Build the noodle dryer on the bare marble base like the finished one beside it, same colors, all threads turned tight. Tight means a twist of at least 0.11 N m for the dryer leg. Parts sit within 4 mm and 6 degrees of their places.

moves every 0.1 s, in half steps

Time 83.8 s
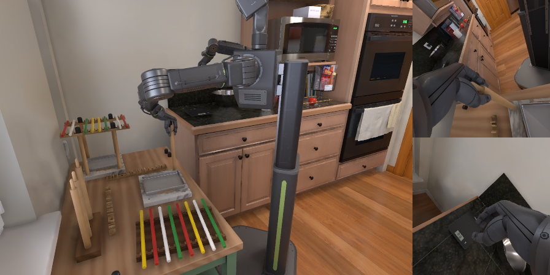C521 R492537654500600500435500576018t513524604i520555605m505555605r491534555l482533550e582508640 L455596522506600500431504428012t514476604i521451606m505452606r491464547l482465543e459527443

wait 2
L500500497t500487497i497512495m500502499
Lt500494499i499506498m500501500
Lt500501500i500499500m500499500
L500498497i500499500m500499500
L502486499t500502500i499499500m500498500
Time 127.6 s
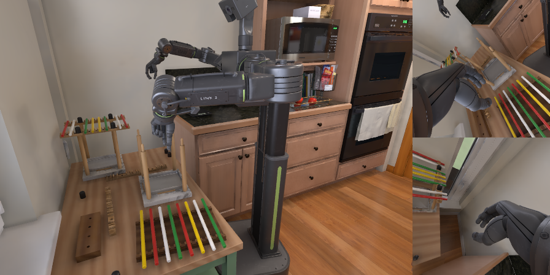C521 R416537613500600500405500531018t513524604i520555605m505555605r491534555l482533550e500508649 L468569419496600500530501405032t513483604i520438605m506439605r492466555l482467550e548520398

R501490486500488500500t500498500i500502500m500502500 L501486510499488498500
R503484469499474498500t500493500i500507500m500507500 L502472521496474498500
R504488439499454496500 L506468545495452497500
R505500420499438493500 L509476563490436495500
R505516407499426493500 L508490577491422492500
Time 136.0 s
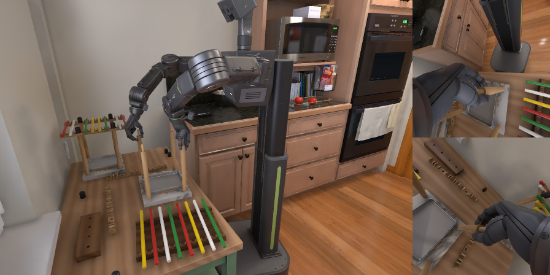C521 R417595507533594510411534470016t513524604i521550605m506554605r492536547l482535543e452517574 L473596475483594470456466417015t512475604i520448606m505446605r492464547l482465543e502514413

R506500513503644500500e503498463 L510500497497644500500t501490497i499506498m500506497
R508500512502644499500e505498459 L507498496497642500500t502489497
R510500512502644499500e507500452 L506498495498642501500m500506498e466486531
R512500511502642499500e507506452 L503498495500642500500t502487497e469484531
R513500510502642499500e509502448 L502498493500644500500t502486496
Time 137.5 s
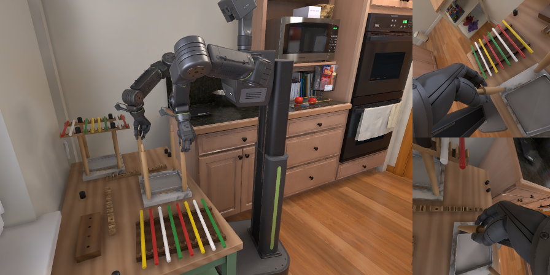C521 R418596508491594467525534591016t514522604i520549605m505551605r492536547l482535543e455516557 L473596474484594530456466583016t513476604i520448606m505447605r492464547l482465543e491505425

R504498502500490500500t500499500i500500501m501500500 L504498502500492500500t500501500i500499500m500499500
R504498502500488500500t500498500i500501500m501502500 L504498502500490500500t500501500i500499500m500498500
R501500502500482500500t499498500i500501499m500503500 L504498502500482500500t500501500i500498500m500497500
R498500501498448501500t499498500i500502499m500503500 L505500503501448502500t500502500i500497500m500497500
R496500501498408501500t500497500i500504500m500504500 L507500505501410502500t500503500i500496500m500496500e505512490
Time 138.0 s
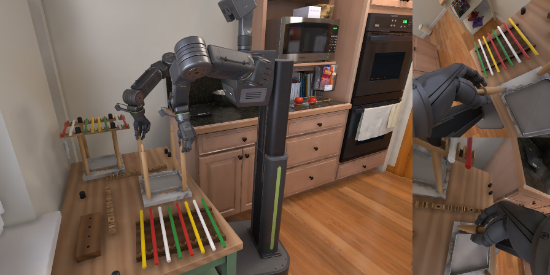C521 R418596508496594466512534593021t514519605i521552605m506554605r492536547l482535543e455516557 L473596474480594528445466576021t513479605i520445606m505445605r492464547l482465543e491506424

R494498502500378500500t500498500e495482522 L508500506500382500500t500503499e507514489
R493498501500366500500t500501500 L506498508502372499500t500501500i500497500r500501501l500500501e511512485
R494498500500364500500i500504500m500503500r500499502l500500501 L506498510502370499500e513514484
R496498498500366500500t499502500r500498503l500499503e491502542 L505498512500370500500t500499500r500501503l500501503e517512480
R499498496500366500500i499503500r500498506l501498503e489522552 L503500510500370500500r500499504e522516476
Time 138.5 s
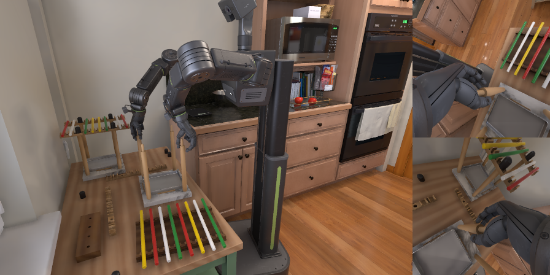C521 R417596508526594477430534562026t514519605i521557605m506558605r492535549l482534544e454512564 L474596475466594501406466501027t513481605i520441606m505442605r492466548l482466544e494508421

R500498494500366500500l501499504 L501500510500370500500r500501505l500500503e530528467
R499498493498366501500l500500503 L499498508500370500500
R502498493498366501500r500500502l500500503 L499498508500370500500t500499500l500500501
R503498495500364500500r500500502 L498498507501370502500r500500501l501501502
R505498496500364500500 L496500508501370502500e526502481
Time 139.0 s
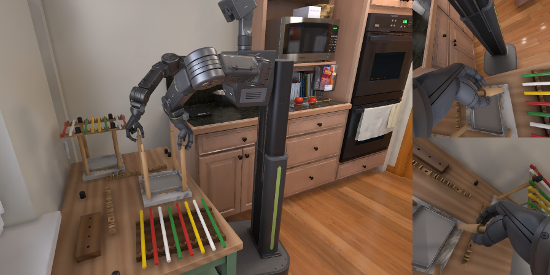C521 R417596507533594511410535473027t513520605i520559605m506559605r492534554l482533549e452517574 L474596475481594471448465422027t513480604i520441606m505442605r492466553l482466548e500513415

R505500496499366498500l500500501 L495500507501372502500e529514478
R507500496497366500500 L494498505500372500500e531516474
R509498498497366500500 L494498502502370499500e527518480
R510498499498364501500 L494498500503368500500
R510500502500364500500 L496500498501370502500r500500501
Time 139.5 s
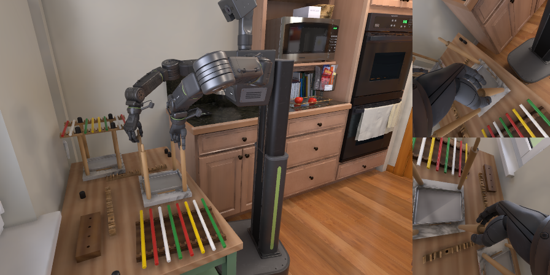C521 R418596507509594533476535409027t513520605i520559605m506559605r492534555l482533550e452524576 L473596476513594468536465413026t513480604i520441606m505442605r492466554l482467549e507515410

R510500502500364500500 L495498497501370502500m501500500l500500501
R511500504500364500500e505520456 L495498497500370500500i500501500
R510498505500364500500e508510454 L496498495500368500500r500500501
R508498506500364500500e509500448 L499498496500368500500e487512506
R506498508500364500500e508484441 L502500496500368503500e478506514
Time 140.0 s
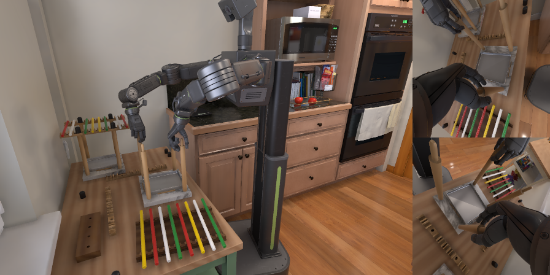C521 R418596507476594525565535433027t513520605i520559605m506559605r492534555l482533550e453529568 L473596475534594493592465482026t513480604i520442606m506442605r492466555l482467550e508520409

R505498509500364500500e509470440 L502500496501370502500e466490521
R503496510500364500500e510468444 L505498496500370500500e455470533
R503498510500366500500e511466448 L505498496500370500500e444448545
R502498512500366500500e512464453 L506498498500370500500e443444551
R499498511500366500500e512464461 L506498498498368501500e448448550
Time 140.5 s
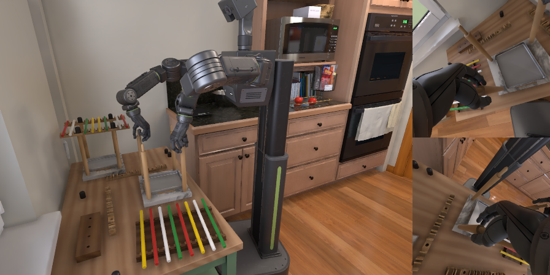C521 R418596507466594492591535521027t513520605i520559605m506559605r492534555l482533550e455521557 L473596475525594525566465566026t513480604i520442606m506442605r492466555l482467550e499513415

R498498510500372500500e508472475 L509498498497376500500e455456549
R500498506500410500500 L507498499499412498500e469466537
R501498504500454500500
L501498502500486500500
hold
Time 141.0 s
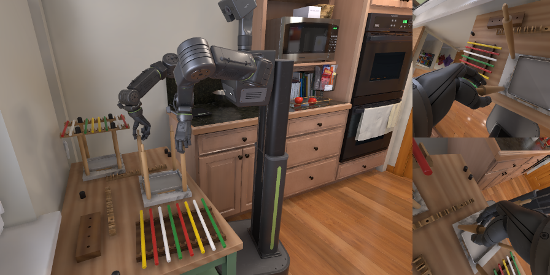C521 R418596508477594474564535569027t513520605i520559605m506559605r492534555l482533550e456517554 L473596475507594534518465592026t513480604i520442606m506442605r492466555l482467550e494506422

hold
R503498503500500500500t500503500i500498500m500497500 Lt500497500i500504500m500502500
Rt500505500i500496500m500495500 Lt500495500i500506500m500505500
Rt500505500i500496500 Li500506500
Rt500505500i500496500m500495500 Lt500496500i500502499m500505500
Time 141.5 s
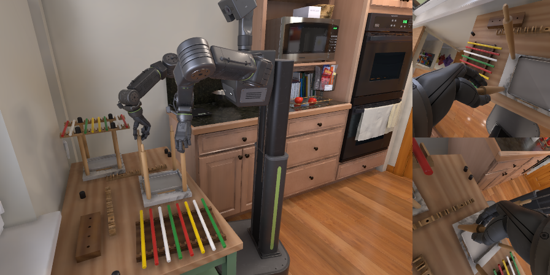C521 R418596507477594474563534569019t513523605i520555605m506554605r492534555l482533550e456517554 L473596474507594534518465592018t513476605i521445606m506446605r492466555l482467550e494506422

Rt500499500i500495500m500495500 Lt500501500m500505500
Rm500499500 Lt500499499i499504499m500500499
Rt500505499i500499500m499499499 Lt500493498i499506499m499503498r500500499
Rt500512497i500498499m499497498r500500499l500500499 Lt501487496i499508498m499505497r500500498l500500498
Rt501515496i499497498m500495498r500500497l501500498 Lt501486496i499509498m499506498r500500497
Rt501512497i499496498 Lm500506498
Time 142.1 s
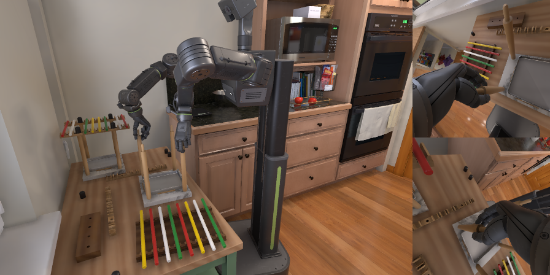C521 R418596507477594475564534569016t513524604i520553605m505553605r492534553l482533549e456517554 L473596474507594534518466592016t513475604i521447606m505447605r492466553l482467548e494506422

R504500502500508500500i499496499m500494498l501500498 L503498503500508500500r500500498l501500498
R504500502500546500500r500500498l500500498 L501498504500544500500m500506498r500500498
R507500499500592500500r500500498l500500498 L498498507500586500500t501486496i498509497r500500498l501500498
R506500498498624501500t500513497i499496499r500500498l500500498e494530518 L496500508500618500500e517482489
R505500496498636501500t501515496i499495499m500493498r500500498l500500498 L498500510500630500500m500507497r500500498l500500498e528502474
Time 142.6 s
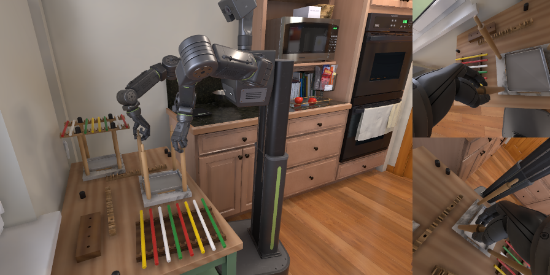C521 R418596507467594490590534527016t513524605i520552605m505553605r492534550l482533546e455519555 L473596474522594526560466572015t513475604i521447606m505447605r492466550l483467546e495505421

R505500496500640500500t501516495i499494498m499492497r500500498 L499500511500634500500e542536457
R502500496500640500500r500500498l500501498 L500500513500634500500e553562445
R502500496500640500500r499501498 L502500512500632500500m500508497r499499499l500499499e552560450
R500500497498640501500e489504549 L503500510500632500500e546544461
R499498498498640501500 L505500512502632499500e533524474
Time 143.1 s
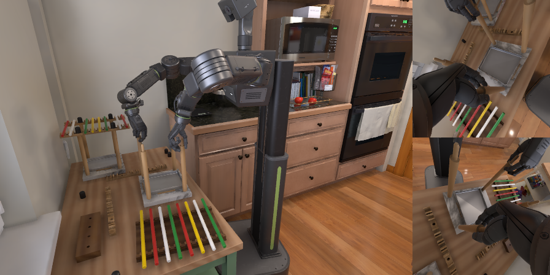C521 R418596507475594525568535435015t512524605i520551605m504553605r491535548l482534543e454519562 L473596475534594494593465489015t512474604i521447606m505446605r492466548l482466544e505513411

R497498500498640501500e490504550 L508500512502634499500t503487496r500499499l500499499
R496498501498638501500 L508500512502634499500e511504491
R496500501498638501500e495498538 L509500511502634499500e498504501
R495500504498638501500e497496531 L511500509502632499500e491498505
R497500505498640501500e499506527 L512500508502632499500e482490510
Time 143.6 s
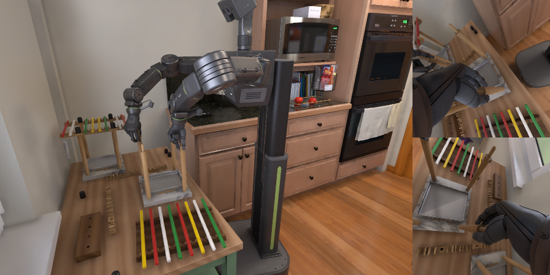C521 R418596507509594534478535409015t512524604i520551605m504553605r491535548l482534543e452518572 L473596475514594468540465415015t511475604i521448605m504447605r492465548l482465543e507514410

R496498508501640502500e499502517 L512498505500632500500t504486496r500499499e476492518
R496500508501640502500e500500506 L514498504500634500500e473498520
R498500510501640502500e500500494 L513498502500634500500e468498524
R499500508501640502500e500504487 L511498501500632497500e467500526
R501500510501638502500 L511498501499632498500e465500527
